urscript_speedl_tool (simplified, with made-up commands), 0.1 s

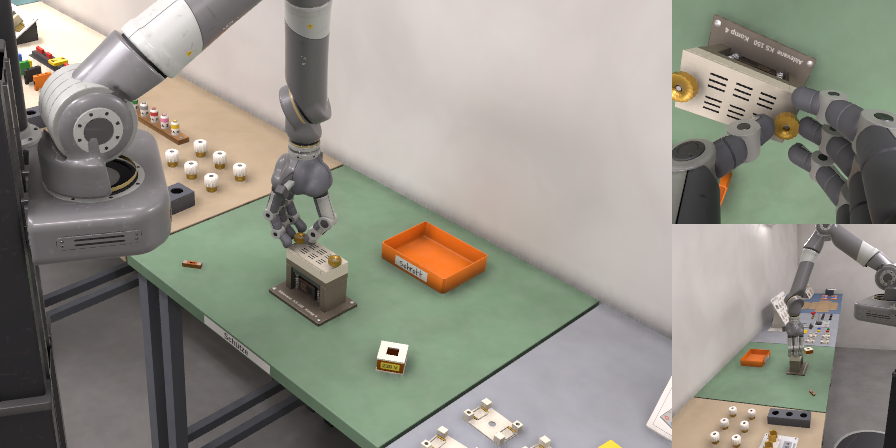R -26 993 1594, 0 100 0, -89 0 46, 21, tips 0 -21 175, 30 15 177, 0 23 179, -30 16 176. Base. Camera 1123, 2 52 85, 100 -4 0

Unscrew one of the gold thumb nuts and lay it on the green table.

speedl(in_tool([-0.004, 0.007, 0.008, -0.01, 0.00, -2.07]), a=5)
rq_move(244)
set_thumb([0.000, -0.049, 0.010])
set_index([0.000, 0.000, 0.000])
set_middle([0.000, 0.041, 0.010])
set_ring([0.000, 0.000, 0.000])
set_base([0.000, 0.000, 0.00])
